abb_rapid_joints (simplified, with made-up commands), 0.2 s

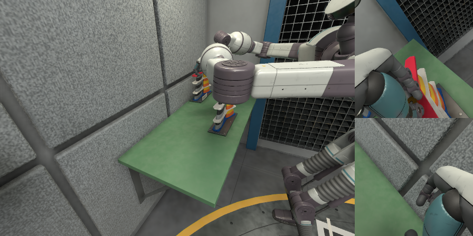R joints 104 65 -65 115 69 -76 38, 714 -299 1123, -1 0 -100, 99 17 -1, 31, tips 24 22 136, 24 94 138, 9 54 93. L joints 117 18 -87 100 112 -61 -36, 565 -211 1070, 1 -1 -100, 40 92 -1, 11, tips 24 -41 152, 32 -68 153, 9 -77 155. Torso joints 456. Base. Camera 545 826 1422, 29 -82 -49, -95 -29 -8
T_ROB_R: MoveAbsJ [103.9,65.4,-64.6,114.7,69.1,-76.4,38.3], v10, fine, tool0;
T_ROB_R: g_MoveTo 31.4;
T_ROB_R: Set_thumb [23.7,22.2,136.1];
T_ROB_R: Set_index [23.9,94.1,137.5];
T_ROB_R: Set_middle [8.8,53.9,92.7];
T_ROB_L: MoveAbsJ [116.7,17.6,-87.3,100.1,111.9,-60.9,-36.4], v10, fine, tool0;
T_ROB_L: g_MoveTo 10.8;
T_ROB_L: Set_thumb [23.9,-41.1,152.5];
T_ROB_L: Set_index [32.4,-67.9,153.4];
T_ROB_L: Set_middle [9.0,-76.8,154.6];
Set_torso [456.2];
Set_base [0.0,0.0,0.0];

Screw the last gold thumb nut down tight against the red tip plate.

T_ROB_R: MoveAbsJ [104.0,65.4,-64.6,114.9,69.1,-76.5,38.5], v10, fine, tool0;
T_ROB_R: Set_thumb [23.7,22.2,136.0];
T_ROB_R: Set_index [23.9,94.0,137.5];
T_ROB_R: Set_middle [8.8,54.0,92.8];
T_ROB_L: MoveAbsJ [116.8,17.6,-87.4,100.4,112.2,-61.5,-36.6], v10, fine, tool0;
T_ROB_L: g_MoveTo 0.4;
T_ROB_L: Set_thumb [18.9,-73.1,138.5];
T_ROB_L: Set_index [31.4,-57.9,149.4];
T_ROB_L: Set_middle [7.8,-57.9,146.0];
